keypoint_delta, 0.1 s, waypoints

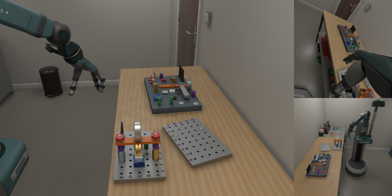R -236 373 784, -14 98 -13, 71 19 68, 96, tips 15 -12 123, 21 106 124, 4 106 125. Base. Camera 596, -1 46 89, 100 2 0

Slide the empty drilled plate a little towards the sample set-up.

R499500499502502502502499503t500500500i500500500 B499500491
